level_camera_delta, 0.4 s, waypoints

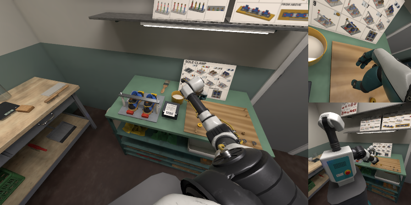R 306 586 597, -1 100 -8, 74 6 66, 39, tips 15 20 125, 23 74 126, 6 74 126, -10 41 66, -21 39 59. Base. Head -30 45. Camera 710, 0 71 71, 100 0 0

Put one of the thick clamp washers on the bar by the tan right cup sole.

R647537464509523498501t500500500i500500500m500501500r500500500l500500499 B500501499 E501500
